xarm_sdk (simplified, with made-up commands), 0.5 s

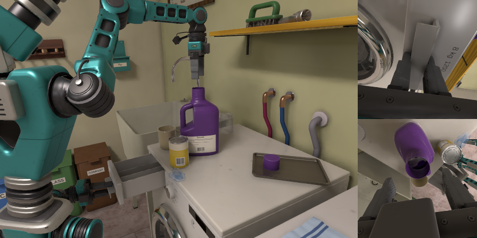R 444 -449 1188, 0 0 -100, -99 12 0, 80. L 274 -94 755, 40 -92 0, 0 0 100, 24. Camera -455 -547 1311, 93 19 -32, 18 -98 -5
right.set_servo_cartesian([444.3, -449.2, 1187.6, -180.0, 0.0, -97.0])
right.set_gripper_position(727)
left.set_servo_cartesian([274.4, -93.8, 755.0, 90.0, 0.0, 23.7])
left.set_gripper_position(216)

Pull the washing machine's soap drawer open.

right.set_servo_cartesian([445.1, -450.6, 1160.1, -180.0, 0.1, -97.1])
left.set_servo_cartesian([275.2, -93.2, 756.0, 90.0, 0.0, 23.7])
left.set_gripper_position(489)
